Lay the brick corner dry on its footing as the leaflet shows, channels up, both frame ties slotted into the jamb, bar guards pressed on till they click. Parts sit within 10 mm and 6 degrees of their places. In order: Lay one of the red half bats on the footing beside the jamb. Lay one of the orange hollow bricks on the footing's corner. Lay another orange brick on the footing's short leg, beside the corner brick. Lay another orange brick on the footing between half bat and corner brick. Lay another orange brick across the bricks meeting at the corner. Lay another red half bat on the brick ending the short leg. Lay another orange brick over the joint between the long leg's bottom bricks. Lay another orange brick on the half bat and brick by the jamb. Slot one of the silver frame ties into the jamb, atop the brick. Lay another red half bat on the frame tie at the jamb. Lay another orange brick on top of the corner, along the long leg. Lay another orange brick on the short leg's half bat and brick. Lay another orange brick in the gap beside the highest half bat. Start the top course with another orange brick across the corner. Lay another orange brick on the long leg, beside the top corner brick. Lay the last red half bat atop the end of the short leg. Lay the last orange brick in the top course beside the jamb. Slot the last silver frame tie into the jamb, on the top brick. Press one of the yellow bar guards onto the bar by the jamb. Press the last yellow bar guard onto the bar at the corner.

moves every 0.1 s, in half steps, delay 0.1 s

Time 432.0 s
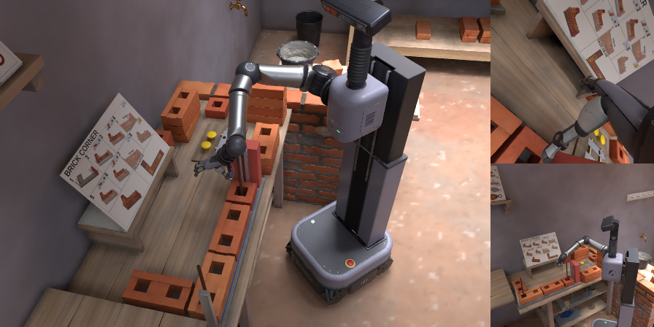C546 R449790516501600505403499524080t513472591i518607592m504608593r490608590e487721578

R453490635506500498500e508500612
R453490635506500498500e516502611
R453492635506500500500e522506609
R453490637506500500500e526510601
R453490635506502500500e529516597
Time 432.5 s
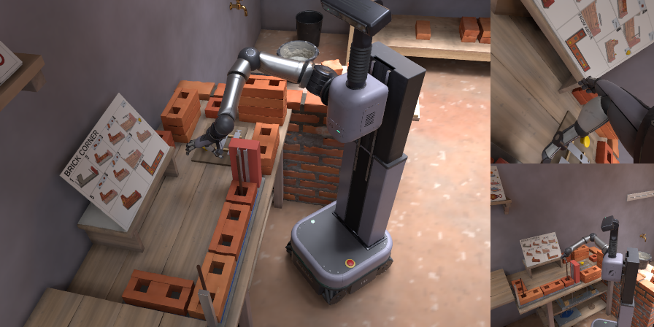C546 R439788543502600508403500524080t513472591i518607592m504608593r490608590e490722601

R451490635506502500500
R451490635506502500500
R451492637506500498500
R451490637506500498500
R451490635506500500500
